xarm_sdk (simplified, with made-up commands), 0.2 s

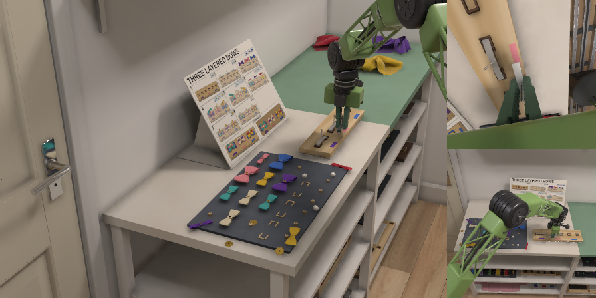R 936 -316 46, 0 1 -100, -90 -44 0, 11. Base. Camera -325 1056 910, 72 -52 -45, -60 -80 -3
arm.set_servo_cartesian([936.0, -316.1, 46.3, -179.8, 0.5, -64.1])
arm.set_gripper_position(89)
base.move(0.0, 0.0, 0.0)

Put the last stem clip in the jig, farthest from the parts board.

arm.set_servo_cartesian([968.3, -354.7, 47.3, -179.6, 0.2, -64.1])
arm.set_gripper_position(0)
base.move(0.0, -0.1, 0.0)
